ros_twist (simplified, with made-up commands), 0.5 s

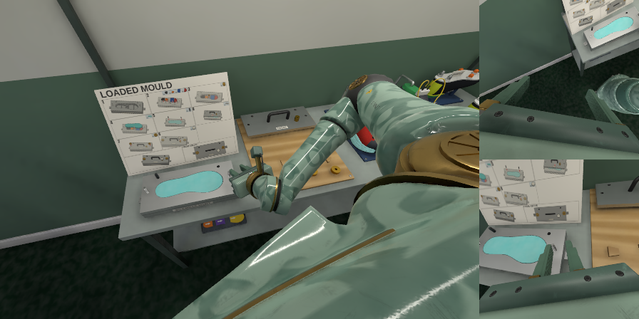R 389 -248 91, 81 -10 -57, -11 -99 1, 26. L 365 324 399, 53 -20 -83, -77 -53 -36, 110. Base. Head -37 52. Camera 109 -45 590, 49 -37 -79, -60 -80 0

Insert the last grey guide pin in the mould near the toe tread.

right_twist: {linear: {x: -0.157, y: -0.191, z: -0.001}, angular: {x: 0.01, y: 0.01, z: -0.19}}
right_gripper: {position: 0.026}
left_twist: {linear: {x: 0.000, y: 0.000, z: 0.000}, angular: {x: 0.00, y: 0.00, z: 0.00}}
left_gripper: {position: 0.110}
cmd_vel: {linear: {x: 0.000, y: 0.000}, angular: {z: 0.000}}
head: {pan: 0.00, tilt: 0.00}
